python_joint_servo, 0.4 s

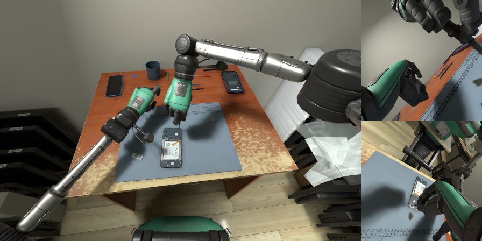R joints 92 14 -93 66 118 -93 -118, 472 -1 847, 8 8 -99, -98 20 -6, 0, tips 13 38 125, 21 48 122, 4 54 123, -9 33 67, -19 34 62. L joints 15 30 -27 103 -3 -7 23, 590 99 824, 73 -26 -63, -52 38 -76, 10, tips 17 -29 107, 18 -65 108, 6 -43 74, -10 -40 66, -21 -40 60. Torso joints 217. Base. Head 0 44. Camera 148 0 1258, 60 0 -80, 0 -100 0
right.servo_j([1.601, 0.246, -1.631, 1.160, 2.055, -1.631, -2.066])
right.gripper.move(0.000)
right.move_thumb(0.013, 0.038, 0.125)
right.move_index(0.021, 0.048, 0.122)
right.move_middle(0.004, 0.054, 0.123)
right.move_ring(-0.009, 0.033, 0.067)
right.move_little(-0.019, 0.034, 0.062)
left.servo_j([0.258, 0.516, -0.473, 1.794, -0.046, -0.127, 0.406])
left.gripper.move(0.010)
left.move_thumb(0.017, -0.029, 0.107)
left.move_index(0.018, -0.065, 0.108)
left.move_middle(0.006, -0.043, 0.074)
left.move_ring(-0.010, -0.040, 0.066)
left.move_little(-0.021, -0.040, 0.060)
torso.move(0.217)
base.move(0.000, 0.000, 0.000)
head.move(0.003, 0.766)

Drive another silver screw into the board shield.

right.servo_j([1.597, 0.262, -1.625, 1.178, 2.057, -1.610, -2.025])
right.move_thumb(0.011, 0.046, 0.122)
right.move_index(0.020, 0.047, 0.122)
right.move_middle(0.005, 0.049, 0.120)
right.move_little(-0.018, 0.034, 0.063)
left.move_thumb(0.017, -0.028, 0.107)
left.move_ring(-0.010, -0.040, 0.065)
head.move(0.004, 0.766)
